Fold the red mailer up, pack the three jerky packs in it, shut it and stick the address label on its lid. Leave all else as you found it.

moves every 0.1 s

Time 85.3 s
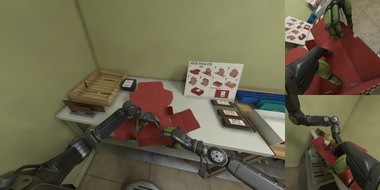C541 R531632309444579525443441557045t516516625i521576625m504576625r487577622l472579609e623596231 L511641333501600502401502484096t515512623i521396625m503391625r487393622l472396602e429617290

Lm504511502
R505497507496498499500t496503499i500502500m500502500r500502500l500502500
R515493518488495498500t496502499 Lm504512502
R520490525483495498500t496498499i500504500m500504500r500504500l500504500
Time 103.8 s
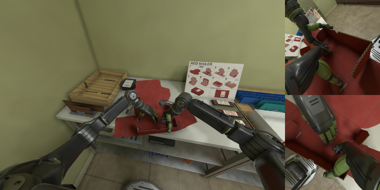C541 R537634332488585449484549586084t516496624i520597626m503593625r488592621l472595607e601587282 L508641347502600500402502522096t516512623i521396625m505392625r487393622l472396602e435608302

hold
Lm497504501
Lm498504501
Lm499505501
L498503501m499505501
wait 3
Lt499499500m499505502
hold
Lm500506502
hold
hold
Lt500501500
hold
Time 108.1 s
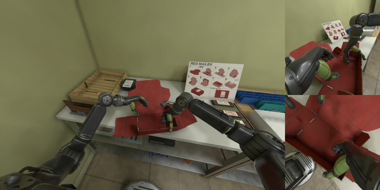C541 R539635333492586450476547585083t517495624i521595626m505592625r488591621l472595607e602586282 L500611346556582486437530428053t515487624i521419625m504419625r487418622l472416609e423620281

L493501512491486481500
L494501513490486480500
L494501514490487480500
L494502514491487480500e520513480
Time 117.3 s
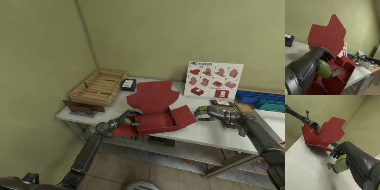C541 R592632347443578527430437534026t515526625i521567625m504568626r488568622l472570609e614596261 L496623337596526490479544413040t520478624i521423625m504423625r487422622l476419609e425631250

R481500508500501499500 L499505501t494504500r500502500
R472489502501497503500e500502498 Lt493505500i500501500l496503500
R472483500502492504500 L499505500500500500500t492506500l495503500
R475480500502488504500 Lt491507500l494502500
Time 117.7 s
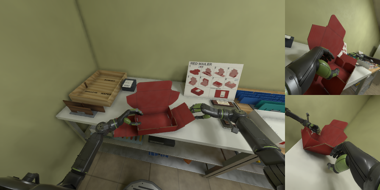C541 R581627348438575524430434527026t515526625i521567625m504568626r488568622l472570609e612596262 L496623338596526491479546414039t519478624i521424625m504424625r487423622l475422609e425631250

R477479501501486505500 Lt491508500l494502500
R477481501501486504500 Lt490509500l494501500
R475484501501488502500 Ll494501501
R473486500500489501500 Lt490510500l494501501
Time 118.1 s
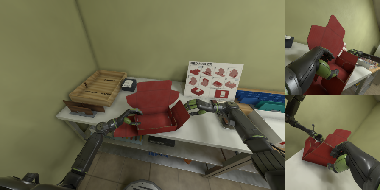C541 R571620348431572512429430513026t515526625i521567625m504567626r488568622l472570609e608594270 L496623338596527491479546414039t516478624i521424625m504424625r487423622l474422609e425631250

R472489500500491500500 Ll494501501
R470491500500492499500m500500499 Lt491511500
R465495500503494498500 Lt491512500l494501500
R462499501506496496500e497504500
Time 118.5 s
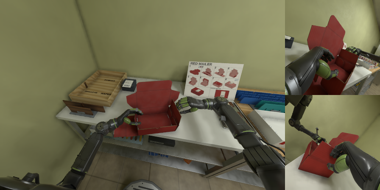C541 R557617348432573507427432503026t515526625i521566625m504567625r488568622l472570609e603595274 L496623338596527491479546414040t515479624i521424625m504424625r487423622l473422609e425631250

R470504501508500492500 Lt492513500l494501500
R481506502510503490500m500500501 Lt492513500l494501500
R488510503512505488500i500503501 Ll493501501
R491512505515506487500
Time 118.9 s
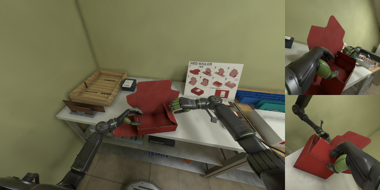C541 R550620350445581522417445496026t515526625i521566625m504567626r488568622l472570609e606596271 L496622338596527491479546414042t515482625i521424625m504424625r487423622l472422609e425631251

R494512506516505488500 Lt492512499
R496511506516504490500i500502500 Ll495501500
R498508504510503494500
hold
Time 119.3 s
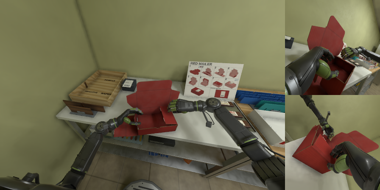C541 R549623352456581539411455491027t515526625i521569626m504567626r488568622l472570609e608598267 L496622338596527491479546414043t515482625i521424625m504424625r487423622l472422609e425631251

Ri500499500
Ll495502500
R500503501501500499500i500498500
R498507501506501494500 L501507499496500499500
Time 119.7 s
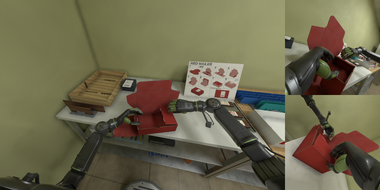C541 R549623352456580540411456491027t515526624i521569626m504567626r488568622l472570609e608598267 L496622338596527491479546414043t515482625i521424625m504424625r487423622l472422609e425631251

R495512502511501489500 L501506499494500499500l495501500
R495514502515503486500i500497500 L500505500493499499500
R496514502517504484500 L500505500493499499500
R497513502517504484500i501497499 Ll495501500
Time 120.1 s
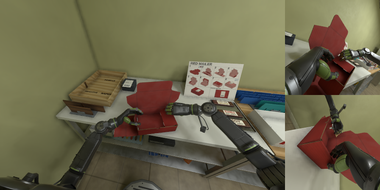C541 R547628354476575561403479487027t515526625i521569626m504567626r488568622l472570609e610599263 L496621338596526489480539410048t512487624i521424625m504424625r487423622l473422609e423630251

R498515502517503486500e506501490 Lt500496500i500501500l498500500
R498514503515502489500 Lt503486499i500505500m500502500l499500500
R500513503513501492500t500501500 Lt503478496i500509499m500505499l499500500
R501512503509501495500 Lt502481496i500508499
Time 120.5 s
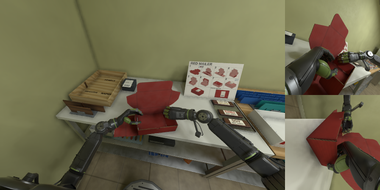C541 R547633355487563577401496487027t515525625i522568625m504567626r488568622l472570609e612600259 L496622338596526489480539410026t515470622i520431624m504428624r488423622l476420608e423630250

R501510503506501497500 Lt500508501i500495501m500498501l497501501
R501507502t500502500i500497500 Lm500496501l496501501
Ri499497500 Ll495502501
Ll494502501
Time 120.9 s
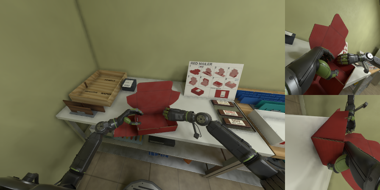C541 R547634356488560579401498487026t514526625i521567625m504567626r488568622l472570609e611602257 L496622338596525489480539410041t516480624i521424626m504425625r488423622l476420609e423630250

Rt501502499 Lt499503500l493503501
R502501501500500500500i500499500m500494500r500495500l500495500 Lt499503500
R503500502501500500500 L500504500500500499500l493503500
R504499503503500499500t501500500i500499500m500494500r500495500l500494500 L500504500501500499500
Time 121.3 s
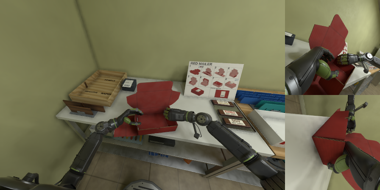C541 R547635356488559580401498487023t515527624i521568626m504563626r488564622l472566609e611602257 L496622338596525490480541411043t516482624i521424626m504424625r487423622l475422609e424630250

R506498504504500499500m500499499r500495500l500495500 L500504500502500499500
R506498503504500499500t501514496i500490497m500495497 L500505500502500500500l494501500
R504497502503500500500t503529489i500482494m500491495 Lt497502500l494501501
R502496500502500500500t504538482i499477491m501488495 Ll494501501
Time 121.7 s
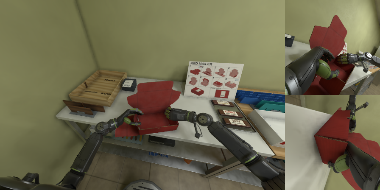C541 R549634357488555583401500486015t516533623i521565625m504561624r488560622l472561609e611602256 L496622337596526490479544413042t518481624i521424626m504424625r487423622l473421609e424631250

R501496499502500500500t504531486i499482493m501490496 Lt495503500l493502501
R500496499502500500500t502522491i499485495m500491497r500499500l500499500 L499504500499500499500l495502500
R500497500t502521492 Lt495503500
Lt495503500
Lt494503500
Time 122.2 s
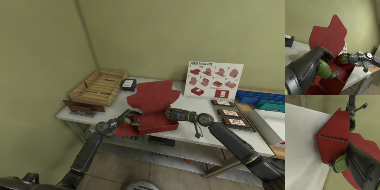C541 R549633357488554583401500486014t515534623i521565625m503561625r488559622l472560609e612602256 L496622337596526490479544413042t517482624i521424626m504424625r487423622l472422609e425631250

Rt503523491i500484495m501490496
Rt503525490m501491497
R499500500t502521492i499486496m501493497 Lt494503500
R497500500t501514496i499489497m501494498 Lt493503500
R497499500t501505499i499493499m500496499
R497497500501500500500t500502499i500496499m500498499 Ll496502500
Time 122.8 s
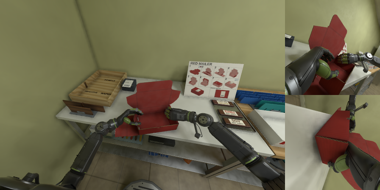C541 R549632357488554584401500486016t515531624i521564625m504561625r488559622l472560609e611602256 L496622337596526490479544413042t516482625i521424626m504424625r487423622l471422609e424631250

R498497500t500501499i500498499 Lt493504499
R499497500t500504499i500498499m500498499
R501498500t501514496i500493498m500496498
Rt503524491i500487496m500493497 Ll497501501
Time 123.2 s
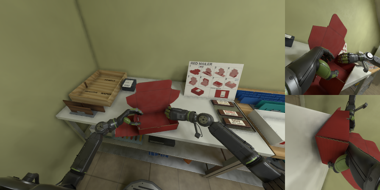C541 R549632357488553584401500486016t515532623i521564625m504561625r488559622l472560609e612602256 L496622337596526490479544413042t515481624i521424626m504424625r487423622l472423609e424631250

R502500500t503525491i499486496m501492497
R502500500i499485495m501490496r500498500l500499500
Rt502524491i499484495l500498500 Lt494505500
hold
Rt503528488i500481493m500488495r500495498 Ll497502500
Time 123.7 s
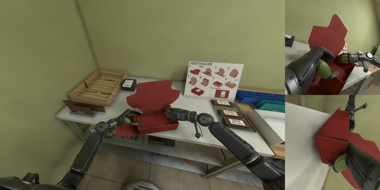C541 R549632357488553584401500486014t516533623i521564625m504561625r488558622l472559609e612602255 L496622337596526490479544413042t515482624i521424626m504424625r487423622l472422610e425630250

Rt504531485i499479492m500487494 Lt494505500l498502500
Rt504535482i499477491m500486494r500495498
Ri499478491 Ll498501500
Rr501495498 Ll497501500
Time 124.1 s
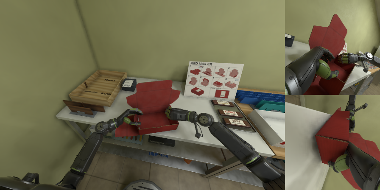C541 R549632357488553584401500486013t516534623i521564625m503560625r487557621l472558609e612602255 L496622337596526490479544412042t515482625i521424626m504424625r487423622l473423610e425630250

Rt504534483 Lt494506499l497500500
Rt502526489i499483494m501490496r501496499
R499501500499501500500t501509497i500494499m501497499r500499500
R498503500498501500500t500499500i500501500m500501500r499501500l500501500
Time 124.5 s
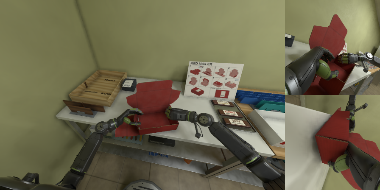C541 R549632357489554584401500486014t516533623i520564625m503560625r488557622l472558609e612602255 L496622338596526490479543412042t515481624i521424626m504424625r487423622l473422609e424630250

R497502500t500497500i500503500m500503500r499504500l500504500
R496501499i500504500m499504500r500504500l500504500
R496499499 Lt494507500
R497498499
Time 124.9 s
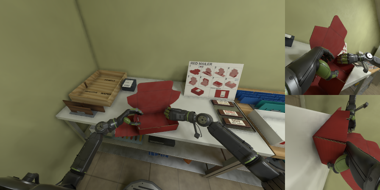C541 R548633357489555583401500487024t516528624i521569626m503564625r487560622l472562609e611602256 L496622337596526490479543412042t515482624i521424626m504424625r487423622l473422609e424630250

hold
Rt499503499
Ri500499499
Rt499504498i500498499 Ll498500500
Rt499502500m501499500r500502500l500502500
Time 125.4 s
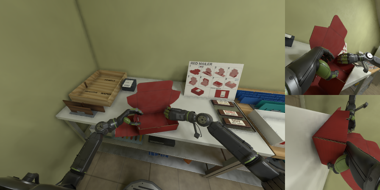C541 R548633357489555583401500487025t516527623i521569625m503565625r487561622l472563609e611602256 L496622338596526490479543412043t515482624i521424626m504424625r487423622l473422609e424630250

Rt500507499i500496499m502498499r500501500l500501500
R499499499t500514497i500492499m501496499 Lt494507500
Rt501522494i500489498m501495498r500499500
R498499499t501518495i500491498
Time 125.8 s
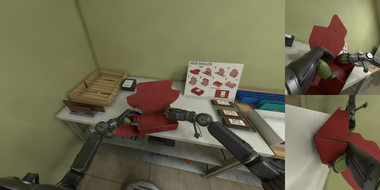C541 R548633357489555583401500487017t515531623i521564625m504561624r487561622l472564609e611602256 L496622338596526490479543412043t515482624i521424626m504424625r487423622l473421609e424630250

R497499498t502513496i500495499m500497499r500498500l500498500
Rt502508498i500498500m500499500
Rt502505499i500499500
R497499498497499500500t501503500i500499500
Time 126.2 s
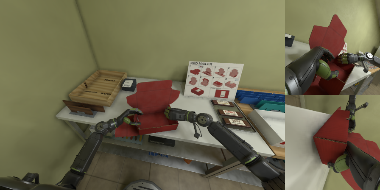C541 R548633357489555583401500487018t515530624i521565625m504561625r487560622l472562609e611602256 L496622338596526490479543412043t515482624i521424626m504424625r487423622l473421609e424630250

R497499499493499499500t500501500i500500499m500500499r500501500l500501500 Lt494507500
R497499500490500499500t499500500i500501500m500502500r500503500l500503500
R498499501490500499500t499501499
R498499501490500498500
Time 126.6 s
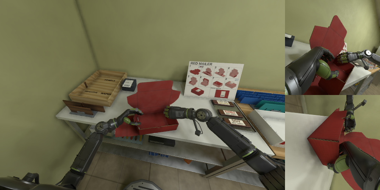C541 R548633357490566574401500487024t515526625i521567625m504563624r487562622l472564609e611600260 L496622338596526490479543412043t515482625i521424626m504424625r487423622l473421609e424630250

R499499500489500498500
R499499500491500499500t500502500i500501500m500497501r500495500l500494500
R500498500496500501500 Ll497501500
R501498500m500496500r500495500l500494500
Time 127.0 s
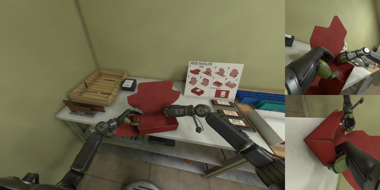C541 R548633357490573567401498487025t515524625i521568625m504561626r487558622l472559609e610598264 L496622337596526490479543412043t515483625i521424626m504424625r487423622l473421609e424630250

R502499500500500501500t501518495i500492498m500498498r500501500l501502500
R502499500500500501500t503533488i500484495m500494496
R502499500500500502500t505542481i499479493m500490495
R500499499t505536483m500489495 Ll498501500
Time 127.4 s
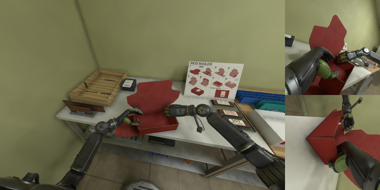C541 R549633357488573567401496487014t514533623i520563624m504561624r487560622l473562609e610598264 L496622337596526490479543412043t515483625i521424626m504424625r487423622l473421609e424630250

R499499498i499482493m501487495r500499500l500499500
R499499499t506534483i500481493 Lt494506500
R499499499
hold
Lt494506499
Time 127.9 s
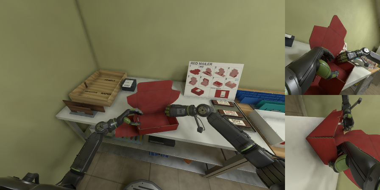C541 R549633357488573567401496487013t515533623i521563624m505561625r487559622l473561609e610598263 L496622337596526490479543412043t515482625i521424626m504424625r487423622l473422609e424630250

hold
hold
R497500498498500499500t502518493i500490497m500493497 Ll497501501
R496501497496500497500t500501500i500500501m500499500
R495502497495500497500t500498500i500502500m500502500r500503500l500502500
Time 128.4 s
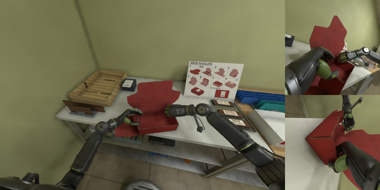C541 R549634357490576564401498487016t514530624i521563625m504560625r487559622l473561609e609598264 L496622337596526490479543412043t515482624i521424626m504424625r487423622l473421609e424630250

R495502497495500497500t500497500i500505500m500505500r500505500l500505500
R496503496494500496500t501494499i500509500m500510500r500510500l500512500
R497504495492500495500t502495500i500509500m500509500r500510500l500509500 Lt493506500
R498504496491500495500t502496500i500508500m500505500l500506500
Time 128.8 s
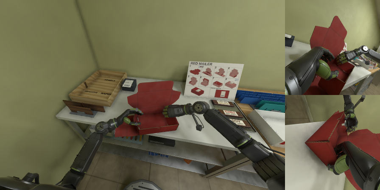C541 R547635355495582556401503487035t514522624i521574625m504570625r487570622l473572610e609596268 L496622337596526490479543412043t515482624i521424626m504424625r487423622l473421610e424630250

R498504496490500496500i500505500r500503500
R499505496490500496500t501505500i500498500m500499500r500497500l500497500
R499504495491500496500t501513498i500492499m500497499
R501502497494501498500t502521496i500488499m500495499
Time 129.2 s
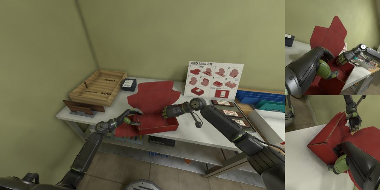C541 R548638353500589545401506486032t514524624i521573625m504569624r487568622l473569610e606594272 L496622337596526490479543412043t515482625i521424626m504424625r487423622l473421610e424630250

R501500498498500501500t503528491i500486497m500493498 Ll497501500
R501499499500500502500t505530489i500487497m500494498
R501499500500500503500t505529488i500486496m500494498
R501498500500500503500t505530487i499484496m500493498
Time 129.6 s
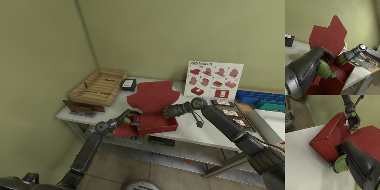C541 R549638353497590543401504487020t514533622i521568624m504567624r487568622l473569610e606594272 L496622337596526490479544412043t515482625i521424626m504424625r487423622l473422609e424630250

R501498500500500503500t505530486i499483495m500492497 Lt494506499l497501500
R501498500499500505500t506532485i499480493m500488496r500496500l500497500
R501498500499500507500i500480493m500488496r500495500l500496500
R500498499500500508500i500482494l500496500 Ll497500500
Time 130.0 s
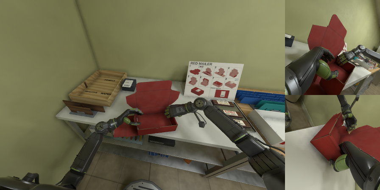C541 R550638353490590542401495487003t515542620i521560622m504561623r487564622l473566610e606595271 L496622337596526490479544412043t515482624i521424626m504424625r487423622l473422609e424630250

R499498499500500508500t505525488m500490498r500496500l500496500
R499498500i499486495m501490497 Ll497500500
R498498500500500502500t505526487i499484494m501488495r501493498l500497499
R498497500t506527486i499483494m501487495r501492497l500496499 Lt495506500
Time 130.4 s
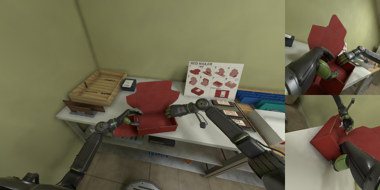C541 R550638353485590542401490486003t515542621i521560623m505560624r487562622l473564610e606596270 L496622337596526490479544412043t515482624i521424626m504424625r487423622l473422609e424630250

hold
Ll497500500
hold
R499498500502500500500t505527486i499486494m500489495r500495498
R499499500508501500500t505524489i499488495m500490495e506501491
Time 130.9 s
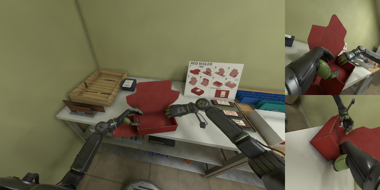C541 R550637353485589544402490486003t515540622i522558624m505559624r487561622l473562609e606596270 L496622337596526490479544412043t515482624i521424626m504424625r487423622l473421609e424630250

R498500499514502499500t504522491i499490496m500491496l501498500
R498500498517502499500t504520492i498491497r501496498
R498499498518502499500t504519492i499492497l501499500
R498499498518502499500t503518492i499492497m499492496 Ll497500501
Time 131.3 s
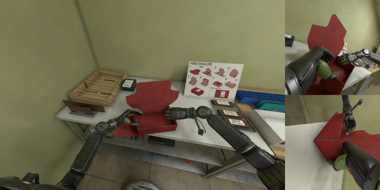C541 R550637354488575565401496487004t516540622i521558624m505559625r488560621l473562609e610599262 L496622337596526490479544412043t515482624i521424626m504424625r487423622l473421609e424630250

R498500499516501499500i499493497r500497499
R499504499510501499500t503517493
R499506499t502517493i500494498r500498499l499499500
R499509499502500499500 Ll497502500
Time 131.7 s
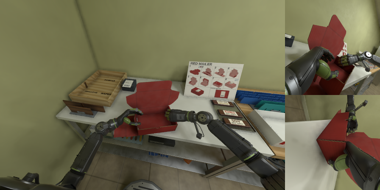C541 R550638354490568572401499487004t517539623i521559624m504559624r487560621l473561609e611601258 L496622338596526490479544412043t515482624i521424626m504424625r487423622l473420610e424631250

R499512499t501518493i500492498m501491496 Lt495506500
R499513499t500518493r500499500l500498500
Rt501520491i499492497m501494498r500498500
hold
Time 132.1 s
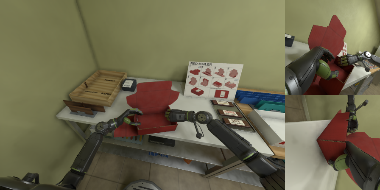C541 R550638354490569572401499487004t516539623i521558624m504559624r487560621l473560609e611601259 L496622338596526490479544413043t515482624i521424626m504424625r487423622l473421609e425631251

hold
hold
R499514499
R499516499
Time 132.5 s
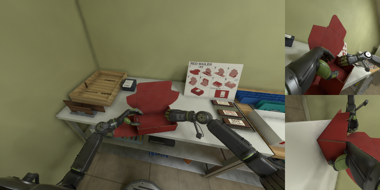C541 R550638354490569572401499487004t516539623i520558624m505559625r487560621l473560610e611601259 L496622338596526490479544413043t515482624i521424626m504424625r487423622l473421609e425631251

R499516499
R499516499t502515494i500494498m500496498
Rt501505498i500498499m500498499r500499500 Lt496506500l497502500
Rt500499500i500501500m500501500r500501500l500501500
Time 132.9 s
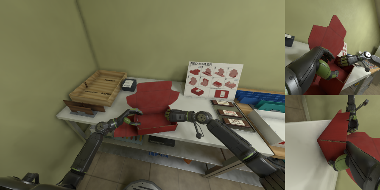C541 R550639355490569572401499488006t515538623i520558624m504559624r487560622l473560610e611601259 L496622338596526490479544413043t515482624i521424626m504424625r487423622l473422609e425631251

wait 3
Ri500499500
Rt501502499i500498500 Ll498500500
Rt501503499 Lt497505500
Ri500498500
Rt502504499
Rt502496500i500505500m500507500r500508500l500509500
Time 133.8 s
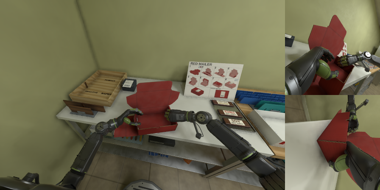C541 R549639354491569572401499488008t515536623i520558624m504560625r487561621l473561610e611601259 L496622338596526490479544413043t515483625i521424626m504424625r487423622l473422609e425631251

R500511500501499499500t501479501i500520500m500515500r500517500l498520500
R499508500498499499500t501461501i500533501m500528501r500524501l500530498
R499505501497499499500t500461501i500539501m500533502r500532501l500531494 Ll497500501
R499501502496499499500m500526501r500526501l500521494
